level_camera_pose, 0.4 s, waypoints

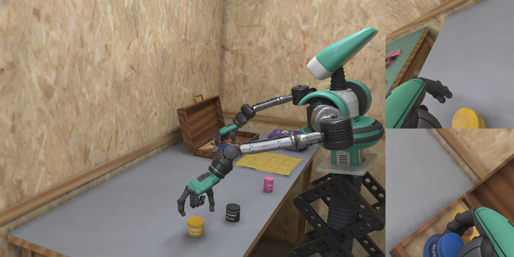R 183 635 1952, 0 100 0, -99 0 12, 36, tips 16 20 124, 24 71 125, 6 71 126, -10 43 56, -22 42 51. L 29 600 1188, 1 100 0, 96 -1 26, 83, tips 15 2 125, 23 -96 125, 6 -96 125, -10 -40 66, -21 -40 60. Base. Camera 690, 1 26 96, 100 -2 0
R546659738500600500401500512036t500500500i500500500m500500500r500500500l500500500 L507650547501600500596499526083t500500500i500500500m500500500r500500500l500500500 B500500500

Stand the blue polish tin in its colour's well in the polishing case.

R546659738500600500401500512028t500502500i500499500m500499500l501499501 L507650547501600500597499525083m500500501r500501499l499500500
